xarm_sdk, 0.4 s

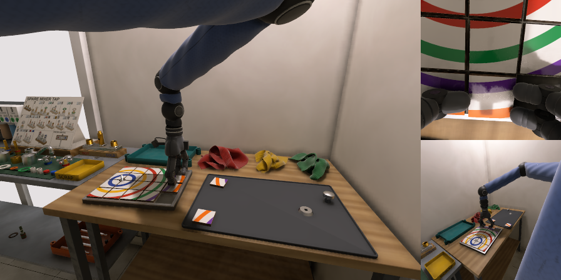R 711 -83 28, 0 0 -100, 90 44 0, 46, tips 0 -35 159, 15 34 160, -15 34 160. Base. Camera 225 -571 390, 79 54 -29, 56 -83 -1
arm.set_servo_cartesian([710.7, -82.6, 27.8, 180.0, -0.3, 116.2])
arm.set_gripper_position(257)
arm.move_thumb(0.0, -34.8, 158.6)
arm.move_index(15.2, 33.7, 160.2)
arm.move_middle(-15.2, 33.7, 160.2)
base.move(0.0, 0.0, 0.0)

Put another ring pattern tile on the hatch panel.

arm.set_servo_cartesian([710.0, -82.5, 30.7, 180.0, -0.3, 116.2])
arm.set_gripper_position(277)
arm.move_thumb(0.0, -36.4, 159.8)
arm.move_index(15.2, 35.6, 162.3)
arm.move_middle(-15.2, 36.6, 162.4)
